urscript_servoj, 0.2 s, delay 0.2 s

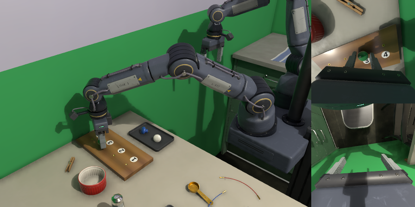R joints -53 33 -11 91 -9 71 47, 373 58 204, 0 0 -100, 0 100 0, 110. L joints 54 43 9 54 -21 69 -156, 412 661 44, 0 0 -100, 92 -40 0, 41. Torso joints 541. Camera -351 1087 727, 63 -58 -52, -68 -73 -1
servoj([-0.9305, 0.5768, -0.1959, 1.5809, -0.1547, 1.2393, 0.8205]) # right
rq_move(0) # right
servoj([0.9359, 0.7528, 0.1564, 0.9440, -0.3664, 1.2040, -2.7297]) # left
rq_move(161) # left
set_torso([0.541])

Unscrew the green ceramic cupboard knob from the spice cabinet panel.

servoj([0.9463, 0.7543, 0.1782, 0.9409, -0.3828, 1.2104, -2.8541]) # left
rq_move(195) # left
